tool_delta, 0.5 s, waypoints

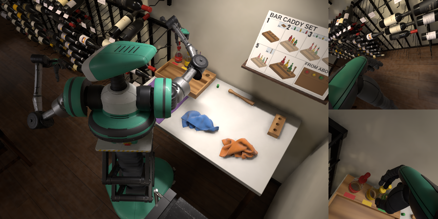R 100 914 1363, -1 100 0, 71 0 71, 29, tips 15 24 124, 24 69 125, 6 69 125, -10 41 66, -22 39 60. L -660 966 1109, 0 100 0, -3 0 -100, 96, tips 15 12 123, 21 -106 124, 4 -106 125, -13 -107 122, -28 -104 102. Base. Camera 1169, -1 77 64, 100 1 0

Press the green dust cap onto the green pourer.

R416486506500500499501t500500500i500499500m500500500r500500500l500500500 L500500500
